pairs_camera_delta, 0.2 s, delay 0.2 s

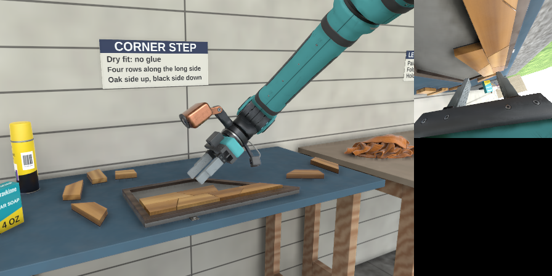R -24 93 831, -69 69 -20, 36 9 -93, 58. Camera 325, -1 -98 -20

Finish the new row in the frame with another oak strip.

position x=-65 y=-6 z=+9 rotation rx=+1.9 ry=+28.9 rz=+1.4
